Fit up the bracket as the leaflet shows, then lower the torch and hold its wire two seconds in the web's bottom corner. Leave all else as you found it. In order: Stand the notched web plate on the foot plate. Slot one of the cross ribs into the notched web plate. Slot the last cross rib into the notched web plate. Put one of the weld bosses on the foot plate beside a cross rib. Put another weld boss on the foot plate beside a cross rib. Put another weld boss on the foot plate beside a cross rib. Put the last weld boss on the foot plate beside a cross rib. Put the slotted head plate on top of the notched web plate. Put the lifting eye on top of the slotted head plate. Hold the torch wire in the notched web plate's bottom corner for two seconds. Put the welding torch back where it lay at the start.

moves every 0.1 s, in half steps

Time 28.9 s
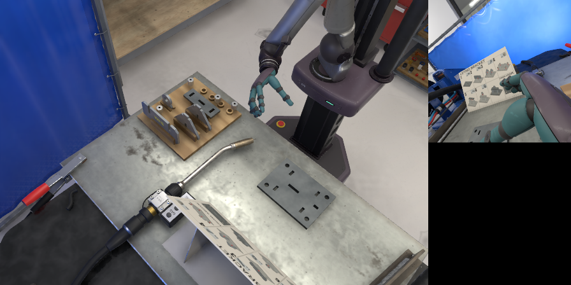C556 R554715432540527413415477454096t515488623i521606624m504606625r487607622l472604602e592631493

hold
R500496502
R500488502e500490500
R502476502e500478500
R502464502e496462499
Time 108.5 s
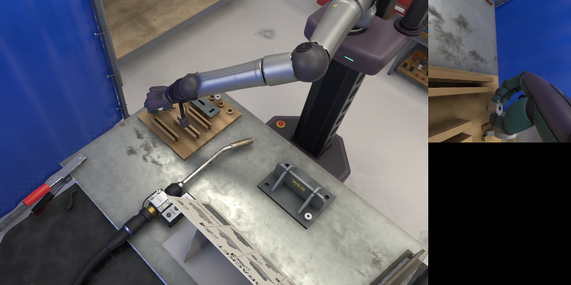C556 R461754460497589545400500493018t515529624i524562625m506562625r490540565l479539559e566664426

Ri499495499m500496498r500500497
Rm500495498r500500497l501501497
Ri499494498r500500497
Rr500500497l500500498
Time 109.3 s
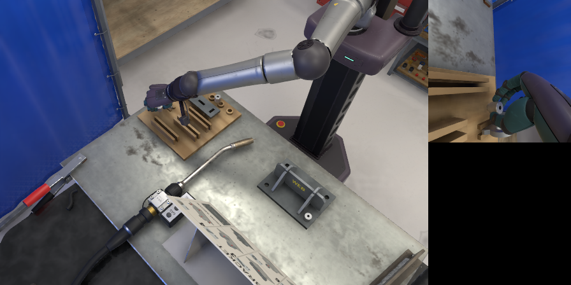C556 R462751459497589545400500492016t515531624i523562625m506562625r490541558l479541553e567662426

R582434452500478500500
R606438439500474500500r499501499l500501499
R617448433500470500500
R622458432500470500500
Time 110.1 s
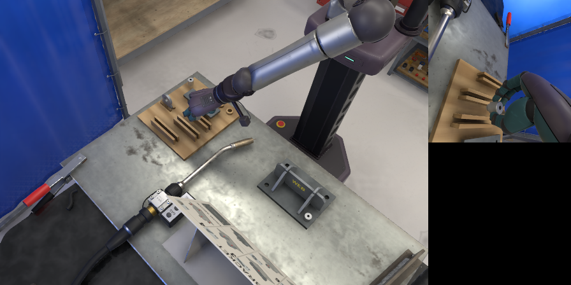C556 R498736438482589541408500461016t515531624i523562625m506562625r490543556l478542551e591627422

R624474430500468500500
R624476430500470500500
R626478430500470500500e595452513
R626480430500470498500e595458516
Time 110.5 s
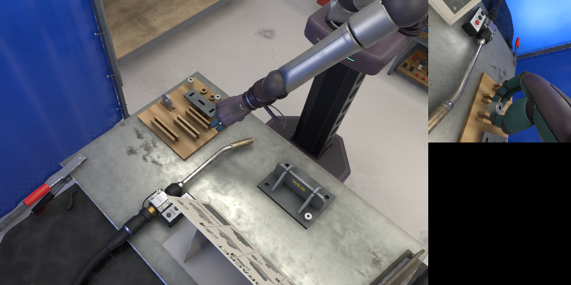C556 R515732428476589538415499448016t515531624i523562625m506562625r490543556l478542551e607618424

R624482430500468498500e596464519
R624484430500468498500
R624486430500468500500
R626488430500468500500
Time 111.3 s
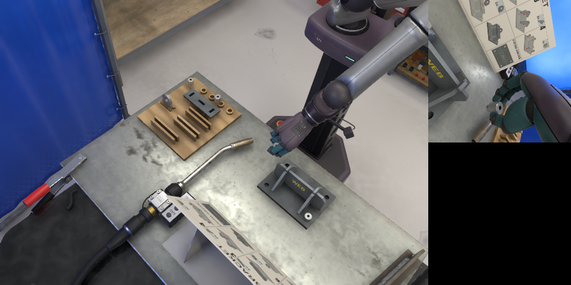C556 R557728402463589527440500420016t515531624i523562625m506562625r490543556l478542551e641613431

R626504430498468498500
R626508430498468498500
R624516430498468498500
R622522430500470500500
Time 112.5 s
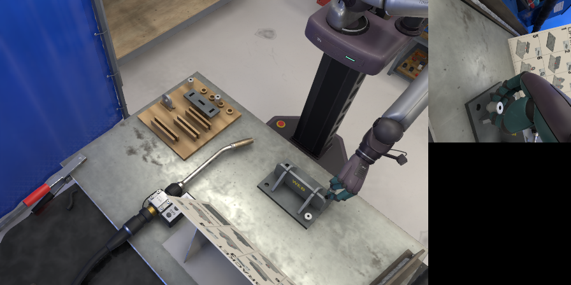C556 R598748378457589513472500404016t515531624i523562625m506562625r490543556l478542551e668633437

R499526504e486510484
R498524502e486510484
R500520502e488510486
R500512502498498500500e497510493
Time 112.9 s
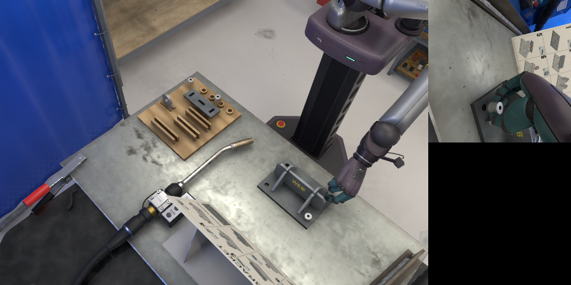C556 R598752378457589513472500404016t515531624i523562625m506562625r490543556l478542551e666635434

R500506502e500508498
Re502506500
hold
R500498502
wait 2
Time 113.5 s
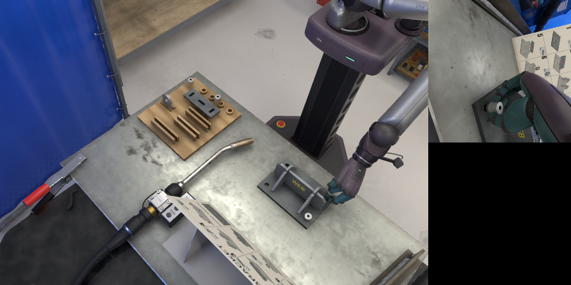C556 R598753378457589512473500404016t515531624i523562625m506562625r490543556l478542551e666635434

hold
hold
R497498504
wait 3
Rt500510497i500495499m500496499
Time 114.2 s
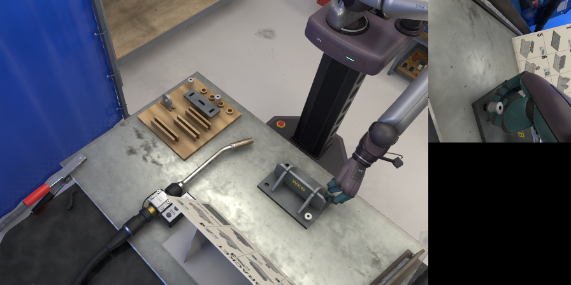C556 R598753378457589512473500404016t515531624i523562625m506562625r490543556l478542551e666635433

hold
hold
R499504506499500494500
R499508506498500488500e437460472
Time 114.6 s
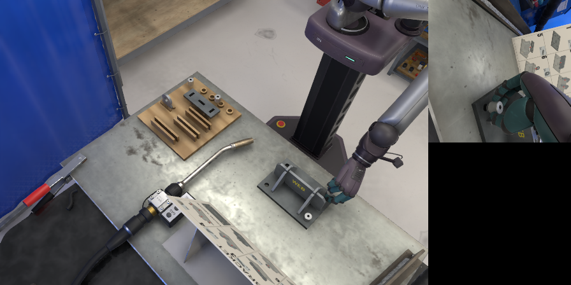C556 R598753378457589512473500404016t515531624i524562626m506563625r490543556l478542551e665635433

R497508504e432462469
Re454478481
R498502500
R500504502500500498500
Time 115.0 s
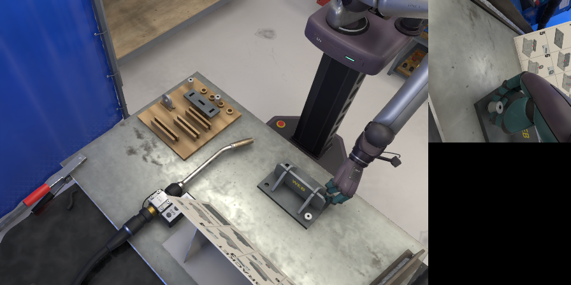C556 R598755378461592511473500404016t514531624i524562626m506563625r490543556l478542551e656630429

R500506502
R499508504
R499508504
hold
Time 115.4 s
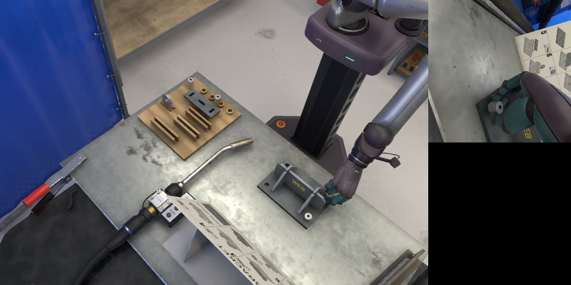C556 R598756378462592511473501404016t514531624i524562626m506563625r490543556l478542551e655630428

hold
hold
hold
R500502502t501505499i499497499m500497499
R500504502t500499500i500499500m500499500
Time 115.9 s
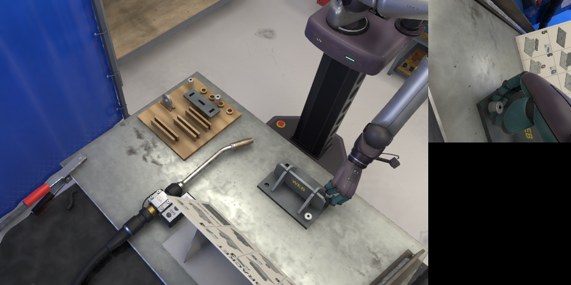C556 R597757378462592511473501404017t515531624i524563626m506563626r490543556l478542551e655631428

Rt500498500i500502500m500502500
R499502504t500496500i500505500m500505500
Rt500497500m500505500
hold
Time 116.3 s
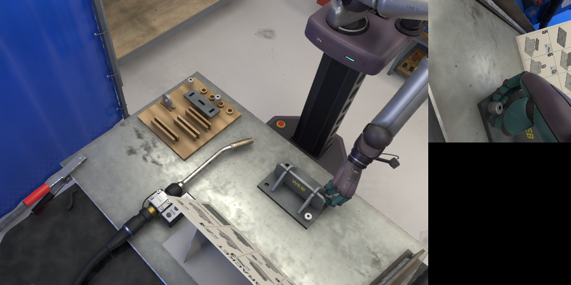C556 R598757378462592511473500404025t514527624i524565625m506568626r490543556l478542551e655631428

R500500502t500500499i501505501
Rt500501500i501505501
R500476502i501506501
R497434504
R483400518496506499500t500499500i500504500m500501500r500499501l500499501
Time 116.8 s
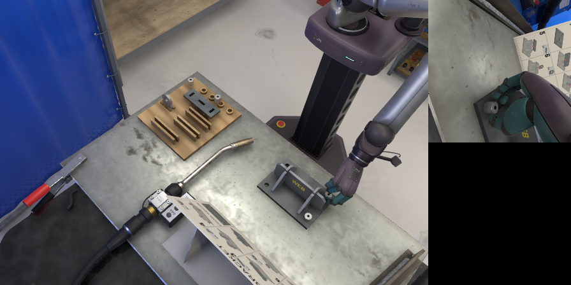C556 R598754378462592511473501404027t514527624i525570626m506568626r490543556l478542551e655629429

R461388543490514497500i499500499r500500503
R437404571487524492500t500493501i499503500m500505500r500499504l501498505
R418426589483532491500r500498507l501499504
R408446599481536489500i500503500
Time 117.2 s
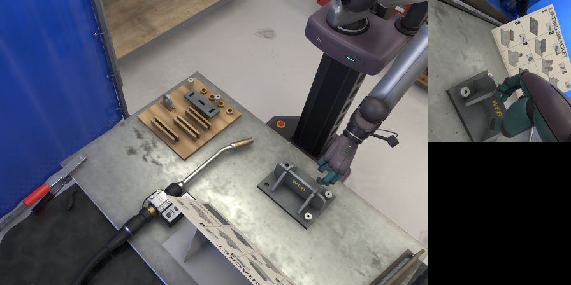C556 R588737389467594509460495408037t514521625i524573626m506573626r490541562l478540555e647612435

R403460605479538489500r500500503l500500502
R402468609479538489500r500500502
R400474610479538489500r500500502l500500502
R400478610479540489500
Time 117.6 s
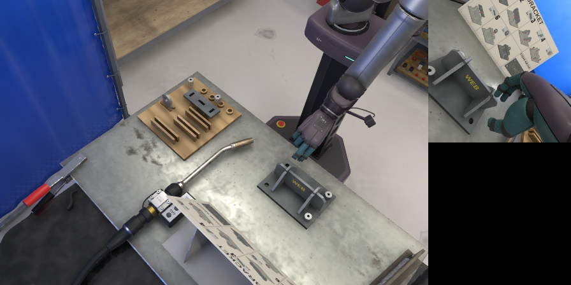C556 R572732405474597504441488420038t514520625i524574625m506573626r490541565l478539557e628602437

R400482610479540489500r500499501l501500502
R400484610479540489500
R400486612477540488500e384488519
R400490612477540488500l500500501e381492524
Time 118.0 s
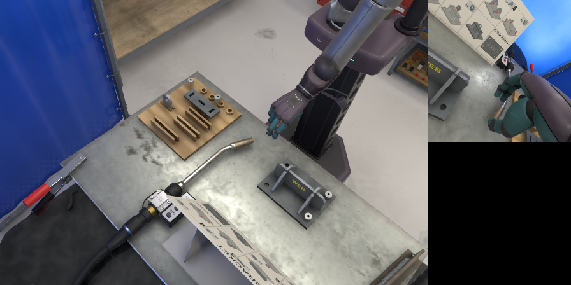C556 R556730422481598498424484437038t514520625i524574625m506573626r490540566l479539559e608598439

R400492612477540488500
R400494612479540489500
R402496612479540489500
R400498612479538491500
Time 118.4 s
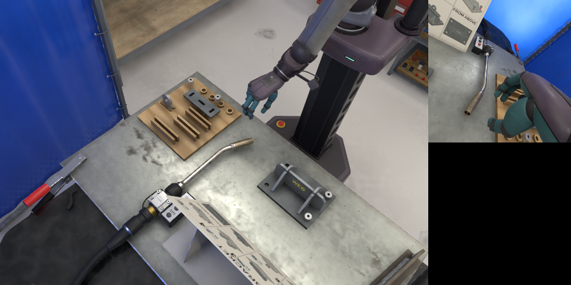C556 R540729439486598490411483457038t514520625i524574625m506573626r490540566l478539560e589598445

R402500612477538490500
R400502614477540490500
R400506614477540488500
R400508612479540489500e411514579
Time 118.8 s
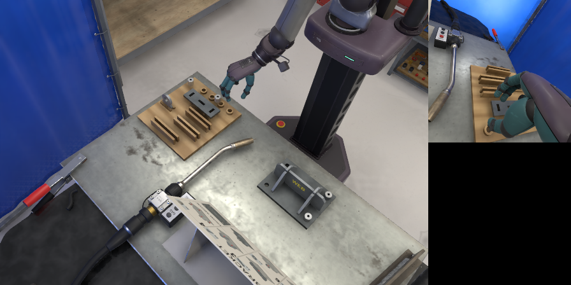C556 R524729456488597480403484479038t514520625i524574625m506573626r490540566l478539560e571599457

R402510612479540489500e419516581
R402512612479540489500
R404516613479540489500
R404522611479538489500
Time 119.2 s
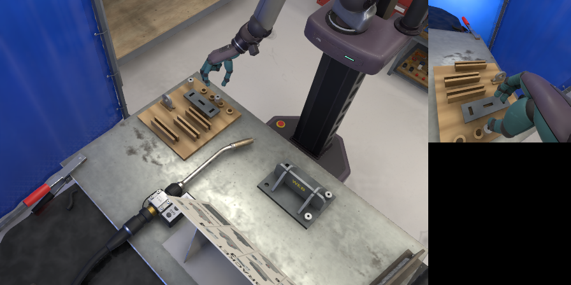C556 R508732474490595472401490503038t514520625i524574625m506573626r490540566l478539560e558602470

R404526611479538491500
R407536607479538491500
R409548603481538491500
R426558586483532491500e442562564
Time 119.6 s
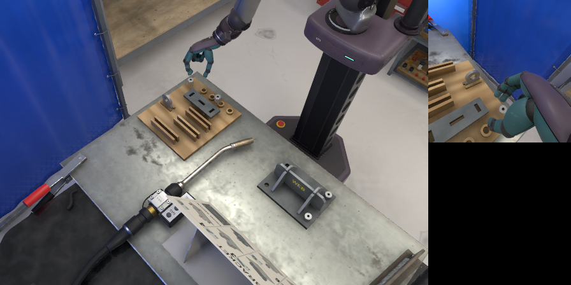C556 R494737488488593464402496521038t514520625i524574625m506573626r490540566l478539560e547608486

R450562559489522494500
R475552533
hold
hold
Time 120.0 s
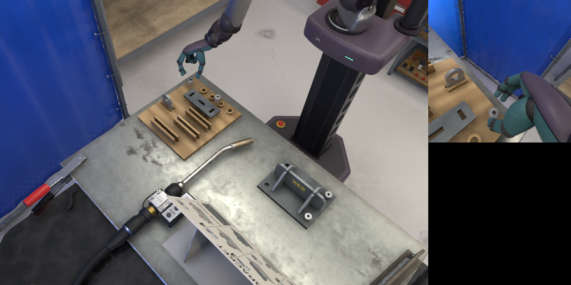C556 R488746495488591460405500531038t514520625i524574625m506573626r490540566l478539560e540616491

R502502502
hold
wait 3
R504498499
hold
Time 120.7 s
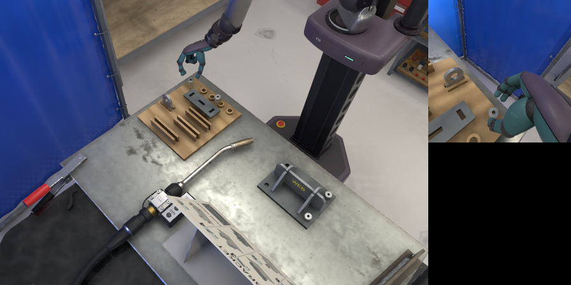C556 R488746496487591461405500531038t514520625i524574625m506573626r490540566l478539560e540617491

hold
R502498498
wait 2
R502518500t501505499i500499500m500498499
R504538501t501509499i500496500m500496499r500500498l500500499
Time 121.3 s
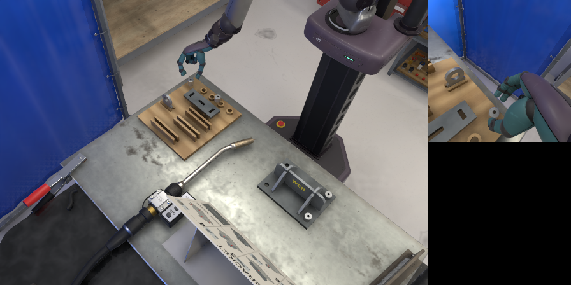C556 R488746495487591461405500531037t515521625i524574625m506573625r490540566l478539560e540617490

R504546501t501503500i500499500m500499500r500501500l501500500
R502540500t500505499i500497500m500497500r500500499l501500499
R502524500t500503500i500495500m500496500r500500501l500500501
R502514500m500495500
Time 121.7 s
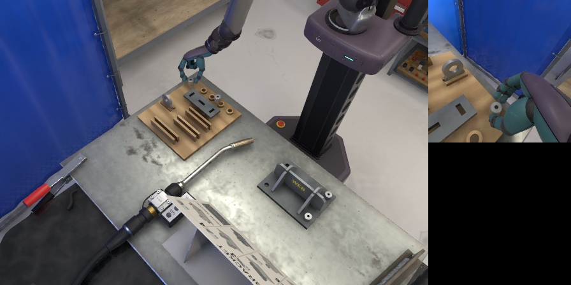C556 R488753495487591461405500531028t515528624i524571625m506570625r490540565l479539559e536623490

Rt500502500i500495500m500496500
Rt500503500i500495500m500495500
Ri500495500m500495500
Rt500498500i500495500m500495500
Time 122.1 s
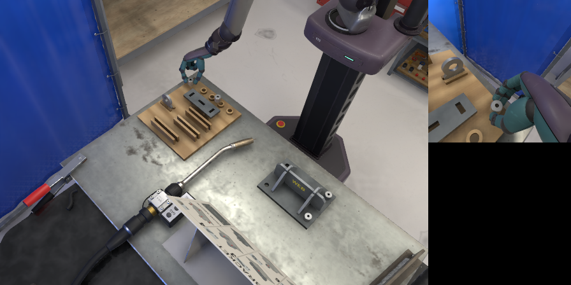C556 R488754495487591461405500531018t515530624i524564626m506563625r490540566l478539560e536624490

Rt500501500i500499500m500500499
Rt500507498i499498499m500499499r500500499l501500499
Rt501513497i499497499m500498499r500500497l501500497
Rm500496499
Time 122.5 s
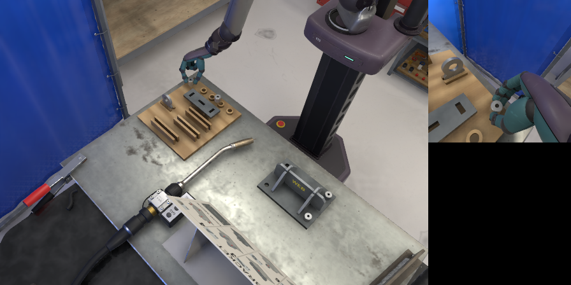C556 R488754495487591461405500531017t515531624i524563626m506563625r490540565l479539559e536624490

Ri499494498m500494498r500500497l501500497
Ri499493498r500500497
Rr500500497l500500498
Rt501510497r500500497l500500498
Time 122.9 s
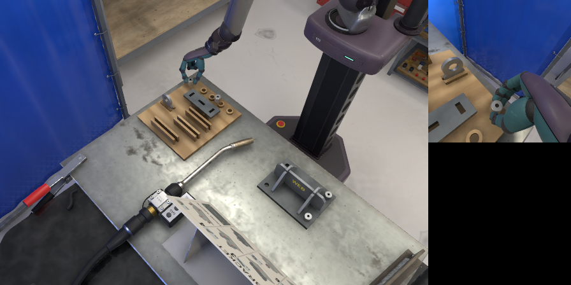C556 R488754495487591461405500531016t515531624i524563626m507562625r490540560l479540555e536624490

R502490500
R502476500r500501497l500501498
R513460482500492500500
R532446448500480500500
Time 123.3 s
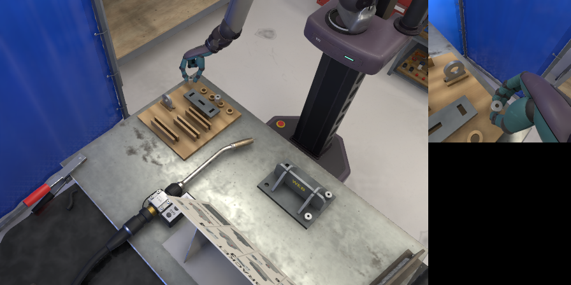C556 R489750494488591460404500529016t515531624i524562626m507562625r490541558l479541553e537622490

R552446413500468500500t501511497r499501499l500501498
R566454389500460500500
R571468377500456500500e531464454
R574478374500454500500r500501499e528474450
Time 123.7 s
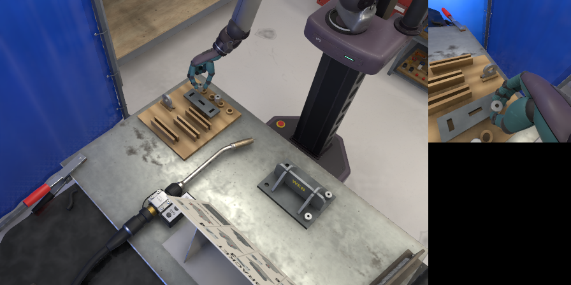C556 R497744479495591459401500511016t515531624i524562626m507562625r490541557l478541551e543613485

R574486372500452500500e526480449
R574488372498452500500e526484451
R574492372498452500500
R575494370498452500500
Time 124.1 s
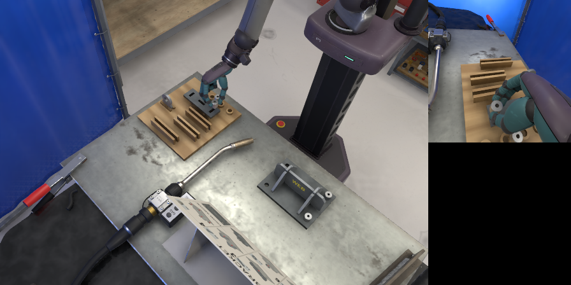C556 R509742459506591459401500485016t515531624i524562626m507562625r490542556l478541551e547611477

R575496370500454500500
R575498370500454500500
R574500372500454500500
R574502372500452500500
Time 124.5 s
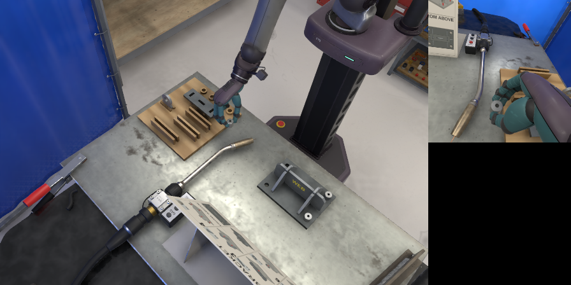C556 R523742435517591463410500457016t515531624i524562626m507562625r490542556l478541551e551610468

R576506372500452498500
R576508372500452500500e520512446
R575510370498452500500e518518446
R575512370498454500500
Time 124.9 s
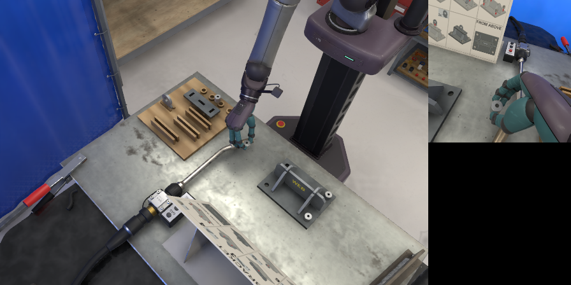C556 R535743414527591469424500435016t515531624i524562626m507562625r490542556l478541551e555611460

R574518372500454500500
R574524372500454500500
R566534387500458500500
R552544411500468500500
